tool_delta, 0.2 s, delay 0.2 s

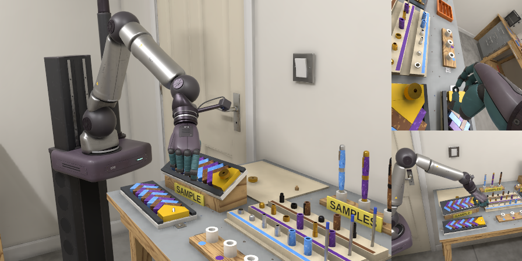R -20 338 959, 0 100 0, -1 0 -100, 5, tips 17 32 107, 19 60 108, 6 45 65, -10 41 58, -21 41 53. Base. Camera 1295, -1 22 98, 100 4 0

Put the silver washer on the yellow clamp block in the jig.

R449523549499500483495t501504498i501496498m500500500r501500500l501500500 B500500500
